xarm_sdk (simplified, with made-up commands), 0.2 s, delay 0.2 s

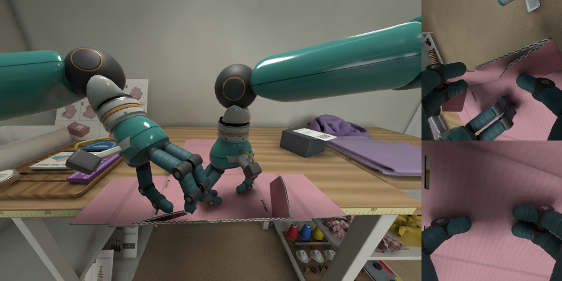R 453 -41 2, 1 1 -100, -38 93 1, 44, tips 0 -31 130, 12 30 130, -12 30 131. L 362 44 70, -30 -53 -79, 40 68 -61, 56, tips 0 37 136, 12 -36 136, -12 -36 137. Base. Head 0 22. Camera 199 -1 243, 93 0 -37, 0 -100 0
right.set_servo_cartesian([452.9, -40.7, 2.4, 179.6, 0.8, -157.8])
right.set_gripper_position(297)
right.move_thumb(0.0, -31.3, 129.5)
right.move_index(11.5, 29.8, 130.4)
right.move_middle(-11.5, 29.9, 130.6)
left.set_servo_cartesian([361.7, 44.0, 69.9, -142.2, 0.3, 150.2])
left.set_gripper_position(381)
left.move_thumb(0.0, 37.4, 135.7)
left.move_index(11.5, -36.4, 136.4)
left.move_middle(-11.5, -35.9, 136.6)
base.move(0.0, 0.0, 0.0)
head.move(-0.1, 21.9)

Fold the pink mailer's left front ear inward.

right.set_servo_cartesian([452.7, -41.2, -7.8, 179.8, 0.6, -157.8])
right.set_gripper_position(329)
right.move_thumb(0.0, -31.1, 131.3)
right.move_index(11.5, 34.9, 133.4)
right.move_middle(-11.5, 33.9, 132.5)
left.set_servo_cartesian([367.9, 45.3, 101.8, -142.1, 0.2, 147.0])
left.set_gripper_position(379)
left.move_thumb(0.0, 36.8, 135.6)
left.move_middle(-11.5, -36.2, 136.7)
head.move(0.0, 21.9)
